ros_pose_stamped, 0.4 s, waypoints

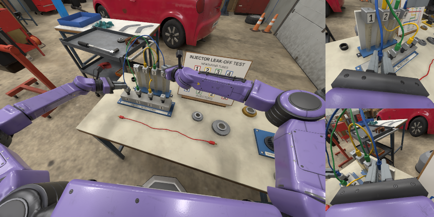R 695 55 223, 80 53 -29, 55 -83 0, 14. L 621 298 137, 57 -71 -41, -78 -63 0, 14. Base. Camera 125 8 584, 61 6 -79, 10 -99 0
right_pose: {position: {x: 0.6953, y: 0.0552, z: 0.2228}, orientation: {x: -0.770, y: -0.232, z: -0.568, w: 0.173}}
right_gripper: {position: 0.0138}
left_pose: {position: {x: 0.6207, y: 0.2976, z: 0.1367}, orientation: {x: 0.757, y: -0.364, z: 0.490, w: 0.234}}
left_gripper: {position: 0.0138}
base: {forward: 0.0000, left: 0.0000, turn_left: 0.000}

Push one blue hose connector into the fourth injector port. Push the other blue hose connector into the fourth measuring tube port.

right_pose: {position: {x: 0.6953, y: 0.0554, z: 0.2235}, orientation: {x: -0.768, y: -0.232, z: -0.571, w: 0.172}}
right_gripper: {position: 0.0258}
left_pose: {position: {x: 0.6206, y: 0.2979, z: 0.1375}, orientation: {x: 0.757, y: -0.364, z: 0.490, w: 0.234}}
left_gripper: {position: 0.0258}
base: {forward: 0.0001, left: 0.0000, turn_left: 0.000}
